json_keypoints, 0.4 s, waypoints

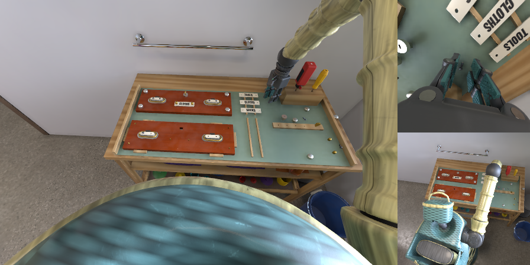R 870 -205 49, 0 -1 -100, 81 58 -1, 28. Base. Camera 120 16 700, 55 13 -82, 22 -97 0
{"arm": {"points": [870.0, -203.4, 169.0, 850.1, -219.1, 49.3, 889.3, -191.0, 48.8]}, "base": [0.0, 0.0, 0.000]}

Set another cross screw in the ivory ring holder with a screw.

{"arm": {"points": [869.0, -205.2, 146.2, 853.1, -217.4, 26.3, 884.6, -196.0, 26.0]}}
